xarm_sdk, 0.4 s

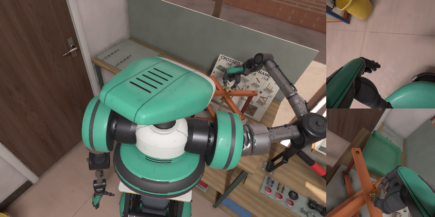R 436 -301 1171, -5 -7 -100, 61 79 -8, 11, tips 16 29 124, 15 66 125, 7 44 75, -9 41 67, -21 39 60. L -5 332 445, 5 -47 -88, 40 -80 45, 96, tips 15 12 123, 21 -106 124, 4 -106 125, -13 -107 122, -28 -104 102. Base. Camera -362 -20 1829, 66 4 -75, 13 -99 6
right.set_servo_cartesian([436.3, -300.6, 1170.7, -175.3, 0.3, 142.5])
right.set_gripper_position(98)
right.move_thumb(15.7, 28.6, 124.0)
right.move_index(15.2, 65.6, 125.4)
right.move_middle(6.6, 43.8, 74.8)
right.move_ring(-9.5, 40.7, 66.5)
right.move_little(-21.5, 39.0, 60.1)
left.set_servo_cartesian([-5.1, 331.9, 445.1, 153.0, 8.4, 22.4])
left.set_gripper_position(850)
left.move_thumb(15.1, 12.0, 123.1)
left.move_index(21.1, -105.7, 124.2)
left.move_middle(4.0, -106.2, 125.3)
left.move_ring(-12.5, -106.9, 121.5)
left.move_little(-28.1, -104.4, 102.2)
base.move(0.0, 0.0, 0.0)

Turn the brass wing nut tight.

right.set_servo_cartesian([434.8, -299.1, 1171.4, -175.6, 0.8, 193.5])
right.set_gripper_position(96)
right.move_thumb(15.5, 28.6, 124.0)
right.move_index(15.1, 65.8, 125.4)
right.move_middle(6.6, 43.7, 74.8)
right.move_ring(-9.5, 40.7, 66.6)
right.move_little(-21.2, 38.3, 59.6)
left.set_servo_cartesian([-5.0, 332.2, 444.8, 153.0, 8.4, 22.4])
